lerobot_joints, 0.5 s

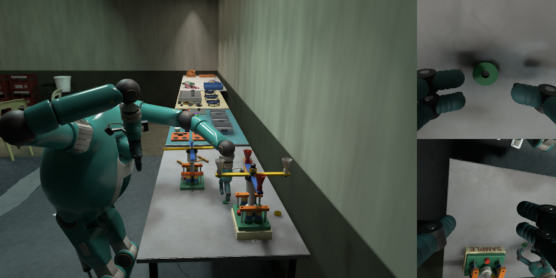R joints 89 112 -51 119 129 -96 -76, 314 -346 1137, -1 21 -98, -40 90 19, 60, tips 0 -39 145, 12 37 147, -12 38 146. L joints 95 24 -84 54 -88 76 -26, 577 34 829, 0 0 -100, 25 -97 0, 40, tips 0 30 130, 12 -27 130, -12 -26 130. Torso joints 464. Base. Camera 662 -1288 1506, -12 95 -29, 99 13 1
{"right_j1.pos": 89.4, "right_j2.pos": 112.2, "right_j3.pos": -50.7, "right_j4.pos": 118.9, "right_j5.pos": 129.3, "right_j6.pos": -96.1, "right_j7.pos": -76.5, "right_grip.pos": 47, "right_thumb_x.pos": 0.0, "right_thumb_y.pos": -39.2, "right_thumb_z.pos": 145.4, "right_index_x.pos": 11.5, "right_index_y.pos": 37.4, "right_index_z.pos": 146.8, "right_middle_x.pos": -11.5, "right_middle_y.pos": 37.6, "right_middle_z.pos": 146.4, "left_j1.pos": 94.8, "left_j2.pos": 23.7, "left_j3.pos": -84.3, "left_j4.pos": 54.0, "left_j5.pos": -88.3, "left_j6.pos": 76.5, "left_j7.pos": -25.8, "left_grip.pos": 32, "left_thumb_x.pos": 0.0, "left_thumb_y.pos": 30.4, "left_thumb_z.pos": 129.7, "left_index_x.pos": 11.5, "left_index_y.pos": -26.7, "left_index_z.pos": 130.5, "left_middle_x.pos": -11.5, "left_middle_y.pos": -26.3, "left_middle_z.pos": 130.4, "t1.pos": 463.9, "forward.pos": 0.0, "left.pos": 0.0, "turn_left.pos": 0.0}

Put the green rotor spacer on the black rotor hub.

{"right_j1.pos": 89.4, "right_j2.pos": 112.2, "right_j3.pos": -50.7, "right_j4.pos": 118.8, "right_j5.pos": 129.3, "right_j6.pos": -96.1, "right_j7.pos": -76.5, "right_grip.pos": 48, "right_thumb_x.pos": 0.0, "right_thumb_y.pos": -39.4, "right_thumb_z.pos": 145.4, "right_index_x.pos": 11.5, "right_index_y.pos": 37.8, "right_index_z.pos": 146.8, "right_middle_x.pos": -11.5, "right_middle_y.pos": 37.5, "right_middle_z.pos": 146.5, "left_j1.pos": 93.2, "left_j2.pos": 22.2, "left_j3.pos": -84.8, "left_j4.pos": 51.5, "left_j5.pos": -89.0, "left_j6.pos": 74.8, "left_j7.pos": -26.8, "left_grip.pos": 30, "left_thumb_x.pos": 0.0, "left_thumb_y.pos": 28.4, "left_thumb_z.pos": 129.7, "left_index_x.pos": 11.5, "left_index_y.pos": -26.4, "left_index_z.pos": 130.7, "left_middle_x.pos": -11.5, "left_middle_y.pos": -26.6, "left_middle_z.pos": 130.5, "t1.pos": 463.9, "forward.pos": 0.0, "left.pos": 0.1, "turn_left.pos": 0.0}
